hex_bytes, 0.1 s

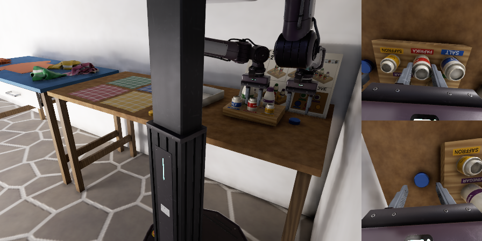R 490 365 933, 0 100 -1, -83 0 56, 64. L 319 357 996, 0 100 0, -83 0 56, 40. Base. Camera 1232, 0 41 91, 100 1 0

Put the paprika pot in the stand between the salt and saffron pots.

8008008008008008006A980180182F800800800FD8800800800
